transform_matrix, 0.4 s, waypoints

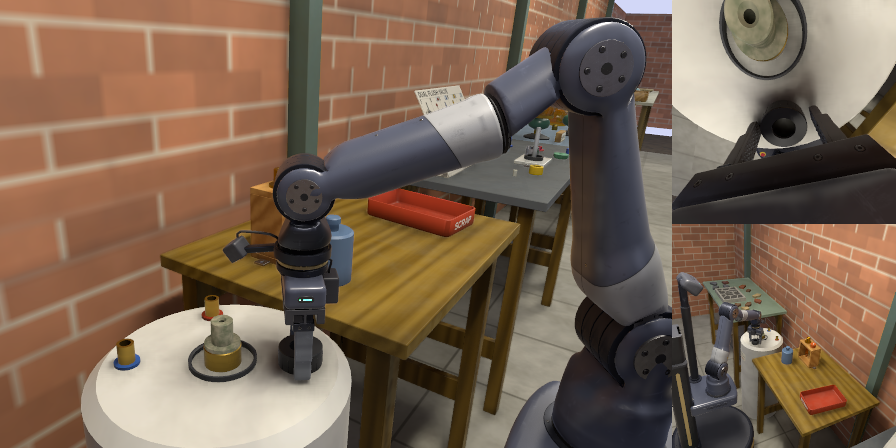R 418 265 17, 0 0 -100, 67 -74 1, 72. Base. Camera 76 725 402, 51 -79 -34, -83 -55 5
matrix: 0.744 0.668 0.003 0.418 0.668 -0.744 -0.004 0.265 0.000 0.005 -1.000 0.017; gripper: 0.072
base: 0.000 0.000 0.000

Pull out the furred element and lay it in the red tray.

matrix: 0.781 0.595 0.191 0.429 0.579 -0.804 0.133 0.273 0.233 0.007 -0.973 0.067
